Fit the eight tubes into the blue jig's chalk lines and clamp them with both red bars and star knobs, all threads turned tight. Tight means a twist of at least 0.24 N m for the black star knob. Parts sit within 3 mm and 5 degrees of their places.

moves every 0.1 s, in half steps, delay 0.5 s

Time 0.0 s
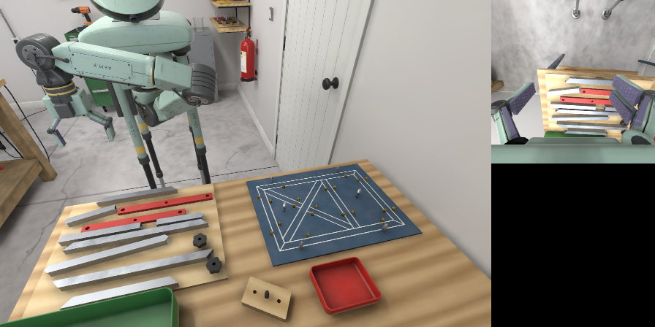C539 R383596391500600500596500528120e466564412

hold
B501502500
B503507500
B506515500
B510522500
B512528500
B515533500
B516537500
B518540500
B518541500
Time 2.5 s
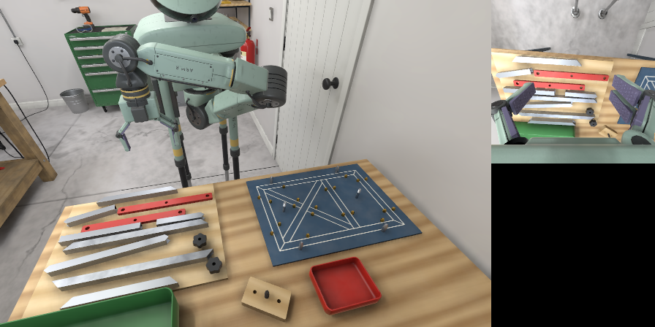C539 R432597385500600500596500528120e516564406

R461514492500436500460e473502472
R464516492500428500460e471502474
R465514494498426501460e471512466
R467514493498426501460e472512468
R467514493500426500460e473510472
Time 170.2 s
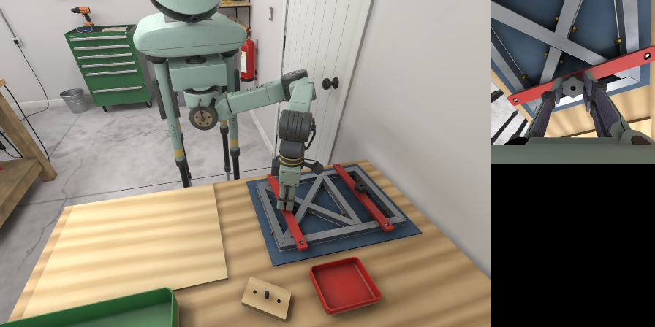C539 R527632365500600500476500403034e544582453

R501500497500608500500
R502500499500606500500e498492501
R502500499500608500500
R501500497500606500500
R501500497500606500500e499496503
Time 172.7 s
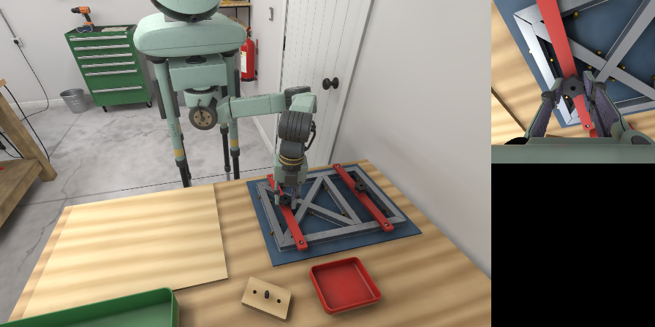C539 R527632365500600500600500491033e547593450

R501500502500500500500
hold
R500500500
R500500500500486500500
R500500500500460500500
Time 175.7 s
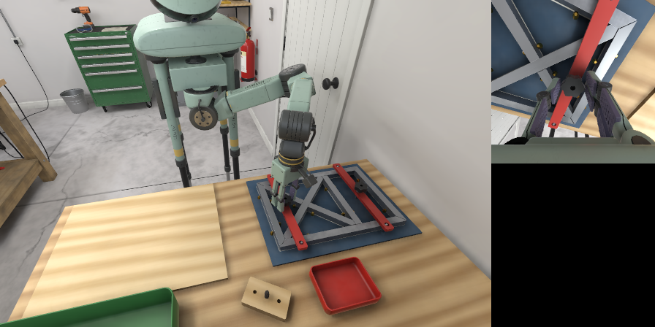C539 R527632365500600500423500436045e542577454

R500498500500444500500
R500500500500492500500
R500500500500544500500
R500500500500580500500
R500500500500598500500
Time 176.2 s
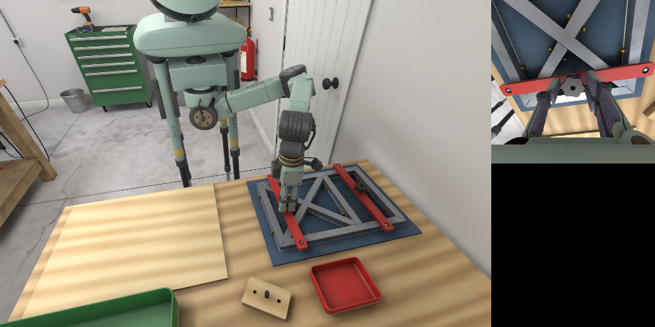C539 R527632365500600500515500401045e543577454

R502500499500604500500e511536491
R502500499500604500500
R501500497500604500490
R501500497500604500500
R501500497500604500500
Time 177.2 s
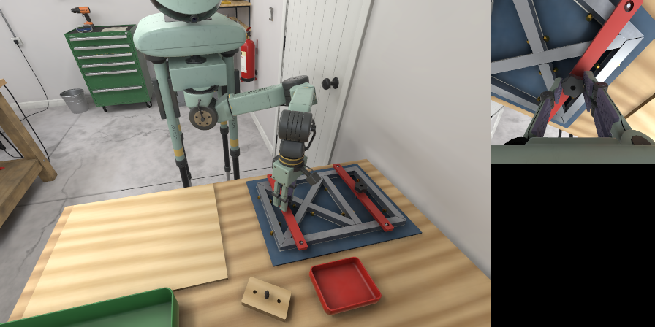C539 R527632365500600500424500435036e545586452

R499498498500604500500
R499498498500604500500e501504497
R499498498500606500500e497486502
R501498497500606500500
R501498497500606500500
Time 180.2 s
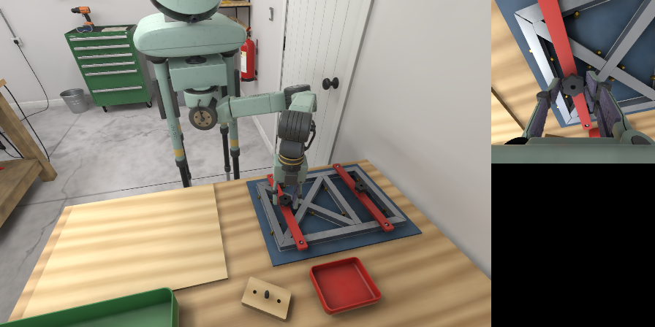C539 R527632365500600500600500497044e546591450

R500500500499386498500
R500498500499388498500
R500500500498386501500
R500500500498386501500
R500500500500388500500e498492501
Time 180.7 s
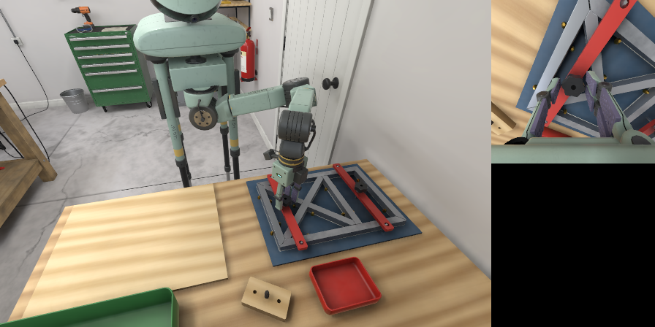C539 R527632365500600500566500575044e545585452

R500498500500388500500
R500500500500388500500e502504499
R501500502500388500500e501504502
R500500500500386500500e500502500
R500500500500386500500e502506499
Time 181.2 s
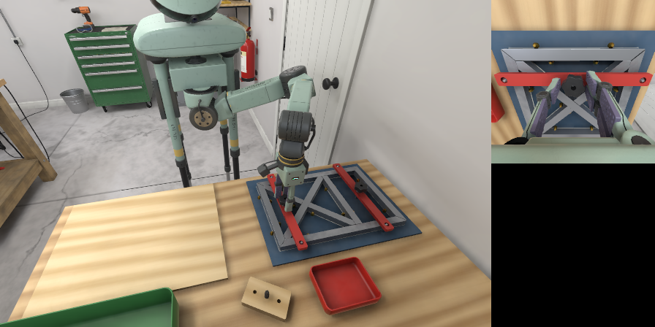C539 R527632365500600500469500595044e542577454

R499500498500390500500
R500500500500390500500e500498500
R500498500499388498500e501502502
R500500500500388500500e500500504
R500500500500386500500e502504499
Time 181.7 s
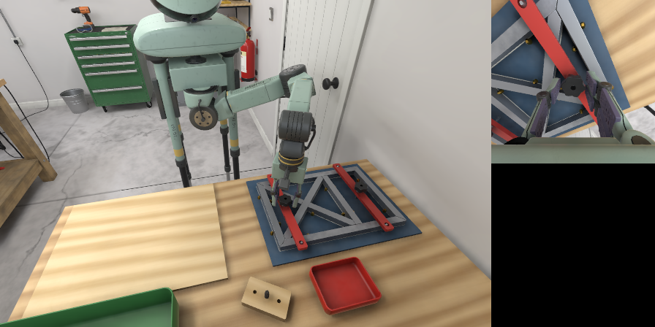C539 R528632365500600500403500523044e542576454

R500500500500386500500
R500502500500390500500e502506499
R500500500500388500500e501504502
R500500500500394500484
R500498500500422500500e498496501
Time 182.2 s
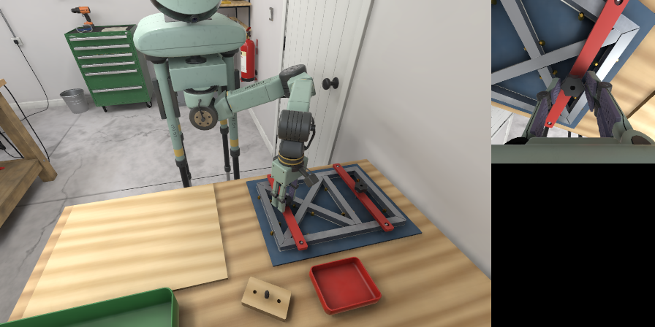C539 R527632365500600500429500430044e542576454

R500500500500462500500e508522497
R502502499500518500500
R502502499500566500500
R502502499500596500500e506518498
R502502499500610500500
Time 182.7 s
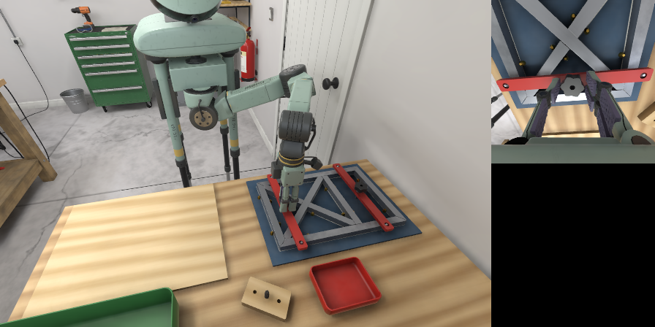C539 R527632365500600500522500402044e542576454

R502502499500616500490
R501502497500616500500
R501502497500618500500
R501502497500614500500e504516495
R501502497500616500500
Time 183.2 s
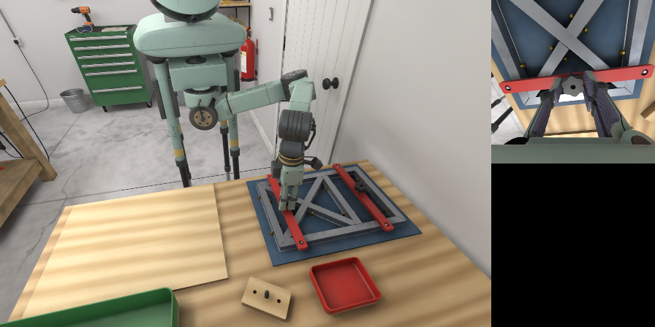C539 R527632365500600500499500400036e544581453

R501502497500618500500e498490504
R501502497500618500500
R501500497500616500500
R501500497500616500500e499496503
R501500497498618501500
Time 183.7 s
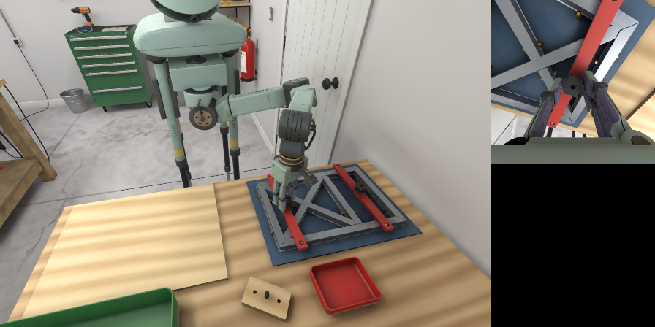C539 R527632365500600500413500450036e545587452

R501500497500616500500e502506499
R499500498500616500500e498492501
R499500498500616500500
R499500498500616500500e502508499
R499500498500614500500e497492499
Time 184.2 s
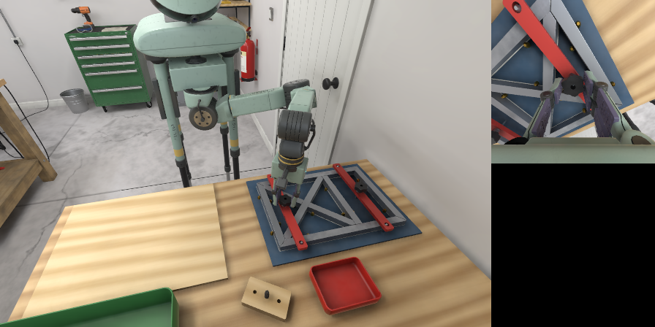C539 R527632365500600500413500550036e545587452

R499500498500616500500
R499500498500616500500e502506499
R499500498500614500500e498492497
R499500498500616500500e497490499
R500500500500612500500
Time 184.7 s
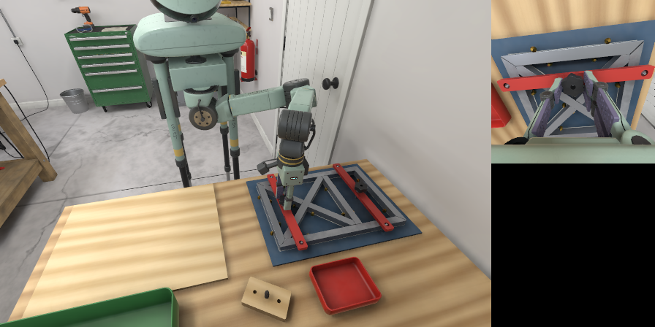C539 R528632365500600500499500600036e546587452

R500500500500606500500
R500500500500590500500
R499500498500556500500
hold
hold
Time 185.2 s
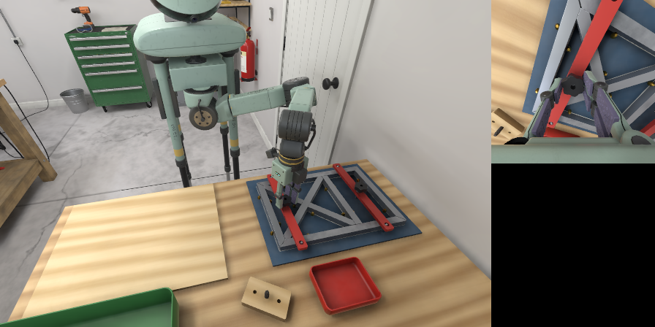C539 R527632365500600500586500551036e545586452

hold
R500500500500500500510
R500500500500500500508
hold
hold
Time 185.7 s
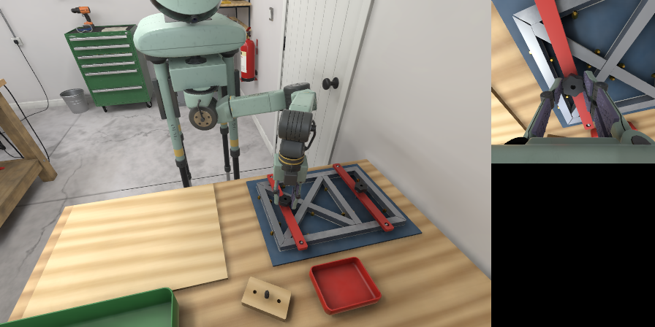C539 R527632365500600500599500490036e546590451

R500500500500484500500
R500500500500458500500
R500500500500430500500
R500500500500408500500
R500500500500394500500
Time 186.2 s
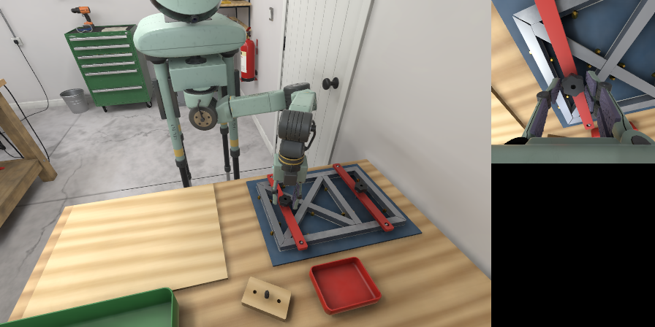C539 R527632365500600500599500490044e546590451

R500500500500388500500
R500500500500388500500
R500500500500386500500e490462507
R500498500500388500500
R501500502500388500500
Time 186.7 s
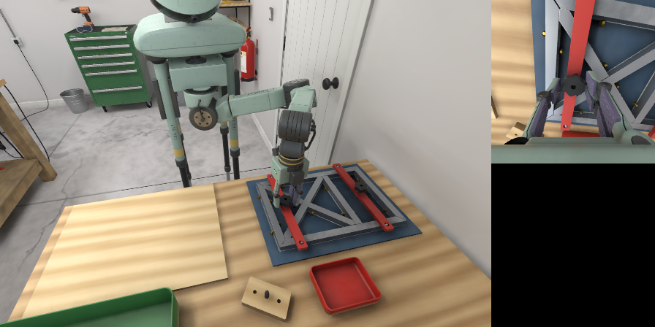C539 R527632365500600500590500544044e546587452

R500500500500386500500e497490502
R500500500500388500500e500500500
R500500500500390500500
R500500500500388500500e499498503
R500498500500388500500e499498503
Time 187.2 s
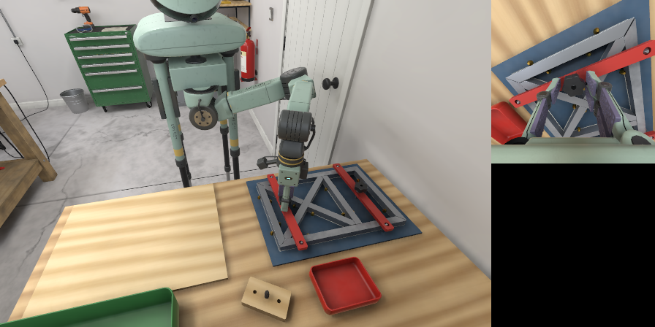C539 R527632365500600500509500600044e543579453

R502500499500386500500e503510501
R500500500499386498500e501504502
R500500500500386500500e501502502
R500500500500386500500e503504501
R500500500500390500500
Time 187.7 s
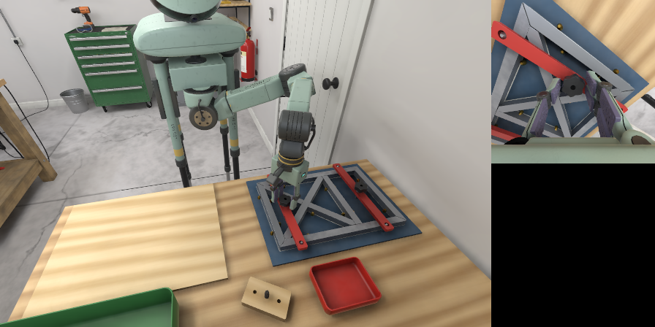C539 R527632365500600500420500560044e542576453

R500502500500388500500e500500500
R500500500500388500500e500502500
R500500500500386500500e502506499
R500498500500386500500e500502500
R500500500500388500500e498494501
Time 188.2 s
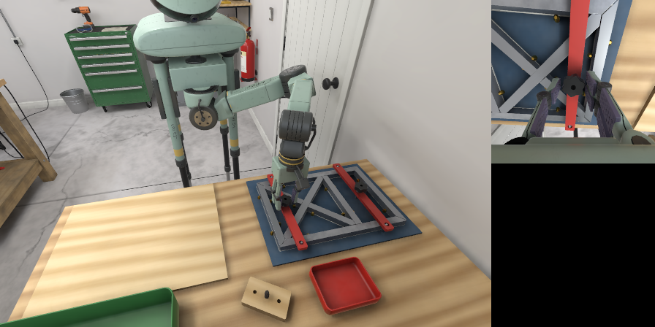C539 R527632365500600500407500462044e543577453

R500500500500390500500e502504499
R500500500500410500460
R500502500500440500460e500500500
R500500500500490500460
R500500500500544500461
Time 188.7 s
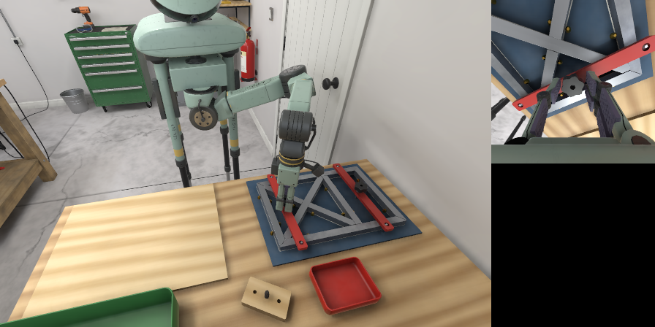C539 R527632365500600500484500401044e543577453

R499500498500582500500
R499500498500600500500
R499500498500606500500
R499500498500608500500
R499500498500608500500
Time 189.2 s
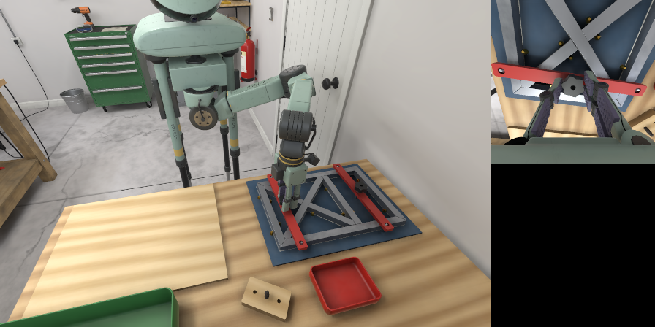C539 R528632365500600500532500405037e543577454

R499500498500608500500
R499500498500608500500e502508499
R500500500500608500500e500500500
R500500500500608500500
R500498500500608500500e499496503
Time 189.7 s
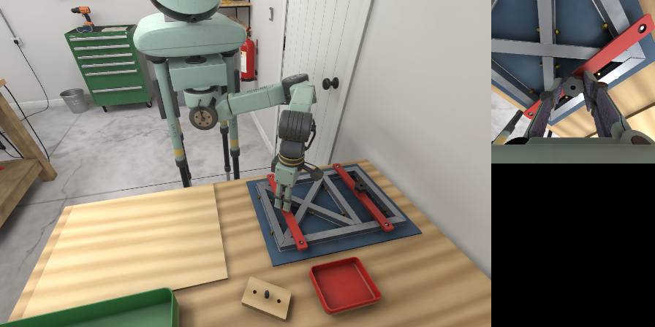C539 R528632365500600500444500417036e545583452

R500498500500608500500e498492501
R500498500500608500500
R500498500500608500500e501506497
R500498500500608500500e497488502
R502498499500608500500
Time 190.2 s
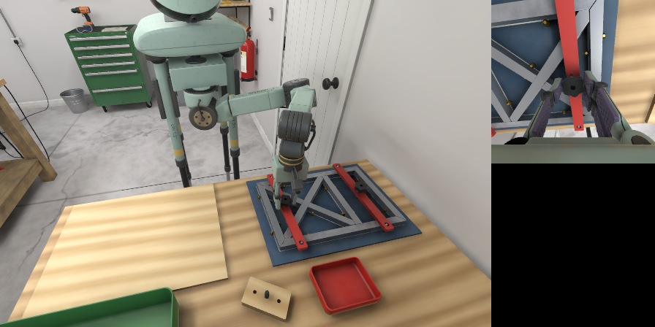C539 R527632365500600500400500500036e545587452

R502498499500608500500
R502498499500606500500e499496498
R502498499500606500500
R502498499500606500500e501502497
R502498499500608500500e497488499
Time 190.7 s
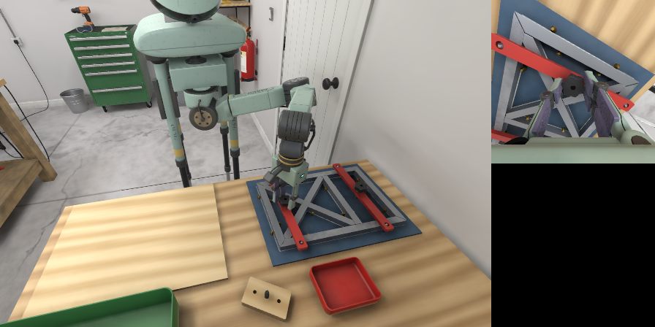C539 R527632365500600500444500583036e545586452

R501498497500610500500
R501498497499606498500
R501498497499592498500
R501498497499570498500
R501498497499542498500
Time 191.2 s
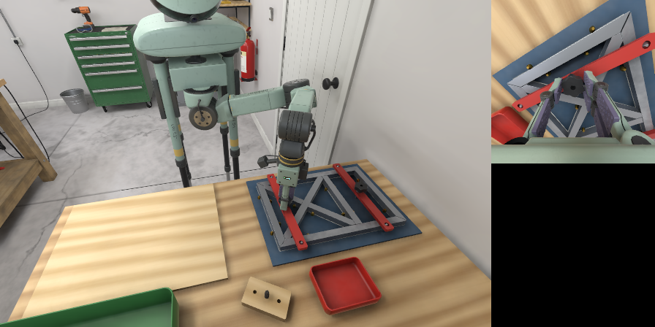C539 R527632365499600500538500592036e546587452

R501498497499520498500
hold
hold
R501498497499504498510
hold
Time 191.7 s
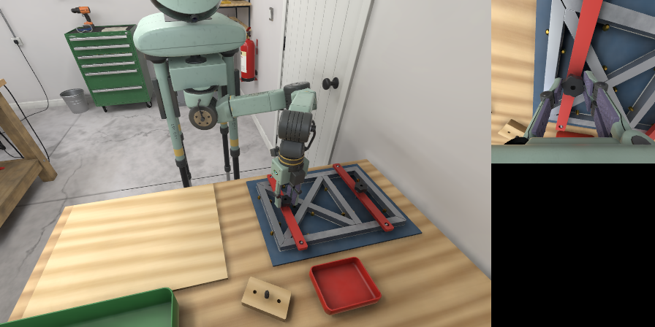C539 R527632365500600500592500539036e546590451

hold
R500500500500502500500
hold
hold
R500478500e493466507
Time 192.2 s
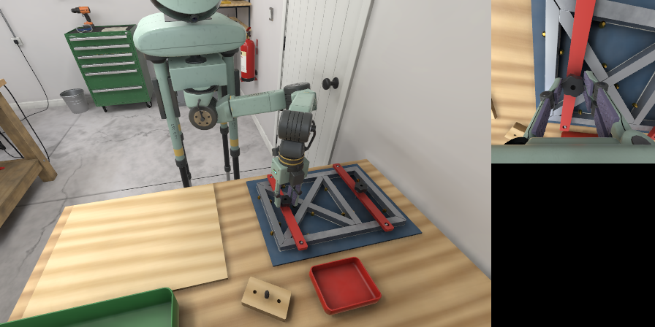C539 R527632365500600500594500535039e546590451

R500452500500500500534e484438505
R499422503e482436502
R498406504e483448496
R494394509e481448496
R485396517
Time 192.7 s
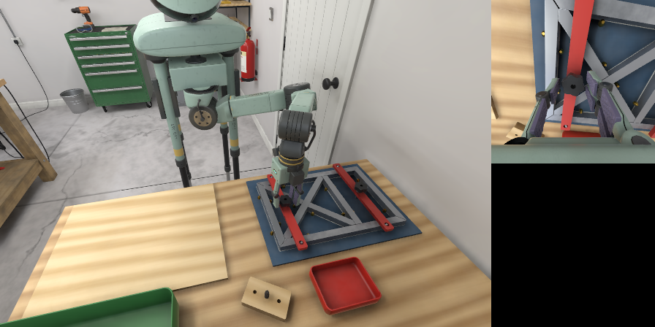C539 R527632365500600500594500534046e546590451

R472422535
R463450550
R466478551
R475494538
R487502520
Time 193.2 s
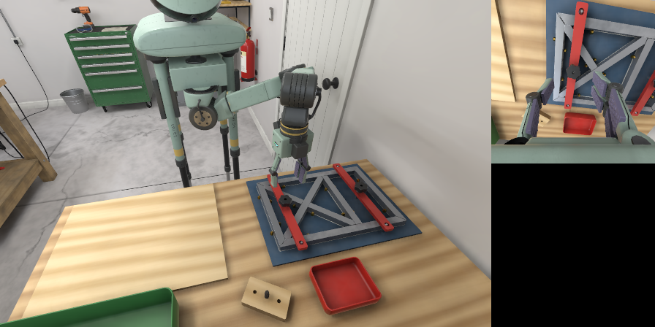C539 R527609366500600500594500534071e542575451

R494502506
hold
hold
hold
hold
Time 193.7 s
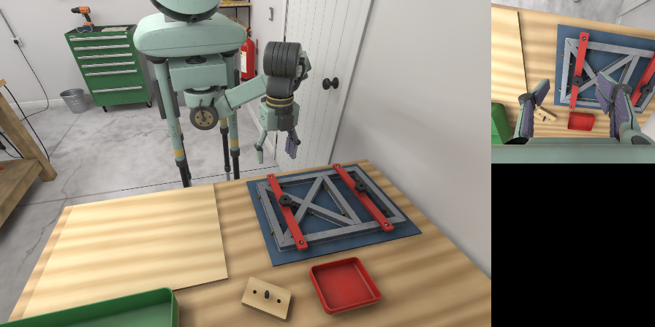C539 R519599376500600499594500534080e540569458

hold
hold
hold
hold
hold
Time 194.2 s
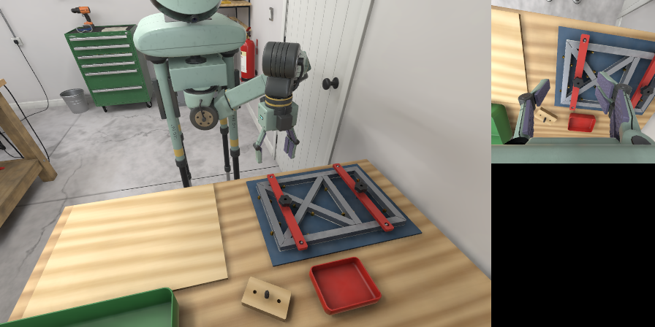C539 R518599377500600500594500534080e540570459

hold
hold
hold
hold
hold
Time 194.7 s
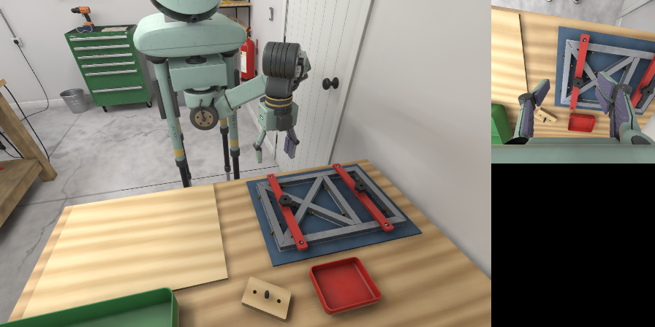C539 R519599377500600500594500534080e540570459

done
